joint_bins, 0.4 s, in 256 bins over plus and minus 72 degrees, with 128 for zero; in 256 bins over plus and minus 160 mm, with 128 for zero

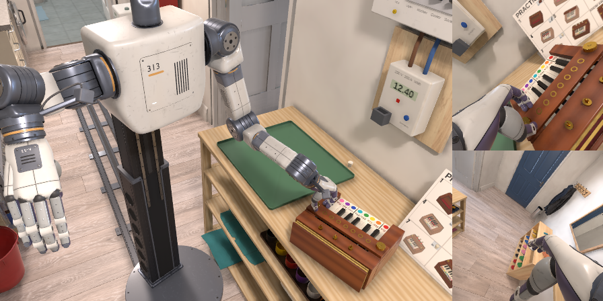R joints 116 95 -83 132 -101 94 -127, 393 -413 575, 0 0 -100, 94 -34 0, 96, tips 15 -12 123, 21 106 124, 4 106 125, -13 107 122, -28 104 102. L joints 3 14 -11 98 -23 -96 83, 462 335 138, -1 1 -100, -25 -97 0, 29, tips 15 -25 124, 24 -68 125, 6 -69 125, -10 -40 66, -21 -39 59. Torso joints 912. Base. Camera 905 -492 1056, -59 53 -61, 66 75 0

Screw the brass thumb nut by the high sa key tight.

128 128 128 127 128 127 127 255 128 128 128 128 128 128 128 128 128 128 128 128 128 128 128 124 127 126 133 126 126 129 79 127 128 128 128 128 128 128 127 128 128 128 128 128 128 128 128 128 128 128
